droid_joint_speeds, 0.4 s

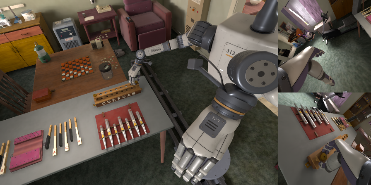R joints -46 35 47 84 89 -54 -64, 201 -629 910, 0 -1 -100, 99 10 -1, 35, tips 15 21 124, 24 72 125, 6 71 125, -10 40 66, -22 39 60. L joints 105 30 -72 97 72 -98 63, 572 88 1416, 0 0 -100, -100 0 0, 96, tips 15 12 123, 21 -106 124, 4 -106 125, -13 -107 122, -28 -104 102. Torso joints 897. Base. Camera 748 147 1816, -40 -55 -74, -74 67 -10

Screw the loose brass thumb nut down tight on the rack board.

[0.09, 0.15, -0.05, -0.24, 0.19, -0.34, -0.59, 0.93, 0.001, 0.012, -0.002, 0.000, -0.018, 0.000, 0.000, -0.009, -0.002, 0.000, 0.000, 0.000, 0.000, 0.000, 0.000, 0.00, 0.00, 0.00, 0.01, 0.00, 0.00, 0.00, 0.00, 0.000, 0.000, 0.000, 0.000, 0.000, 0.000, 0.000, 0.000, 0.000, 0.000, 0.000, 0.000, 0.000, 0.000, 0.000, 0.000, 0.000, 0.000, 0.000]
